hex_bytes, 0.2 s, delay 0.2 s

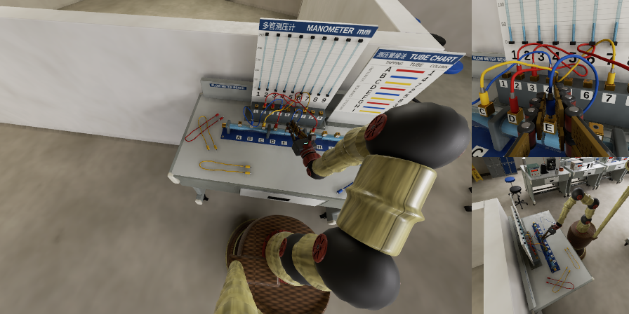R 287 629 549, -20 12 97, 98 -2 20, 12. Base. Camera 755, 0 87 50, 100 0 0

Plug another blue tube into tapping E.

800800800800800800FFF800800800
